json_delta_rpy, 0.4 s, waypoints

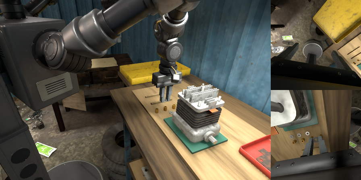R 360 -441 940, 1 0 -100, -85 52 -1, 18. L 550 48 1102, 0 0 -100, 0 -100 0, 110. Camera -173 -690 1297, 70 53 -48, 61 -79 0

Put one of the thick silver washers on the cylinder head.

{"right": {"position": {"x": -8.1, "y": -6.0, "z": 90.0}, "rotation": {"roll": 0.0, "pitch": 0.3, "yaw": -0.1}, "grip": 0.00}, "left": {"position": {"x": 0.1, "y": -0.1, "z": 0.3}, "rotation": {"roll": 0.0, "pitch": 0.0, "yaw": 0.3}}}
